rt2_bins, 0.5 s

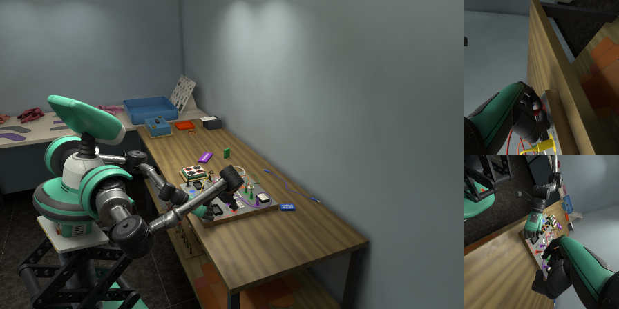R 399 -498 1006, 43 -4 -90, 9 100 0, 13, tips 18 27 106, 17 67 108, 6 43 74, -10 41 66, -21 39 60. L 459 -303 834, 76 6 -65, -9 100 -1, 0, tips 20 -36 106, 18 -58 108, 6 -45 63, -10 -44 55, -22 -42 51. Base. Camera -282 -1261 1667, 61 68 -41, 74 -67 0

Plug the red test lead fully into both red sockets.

0 128 128 128 128 128 128 220 128 128 128 128 128 128 128 128 128 128 128 128 128 128 128 126 125 130 128 128 128 241 127 144 136 124 110 139 128 128 128 128 128 128 128 128 128 128 128 128
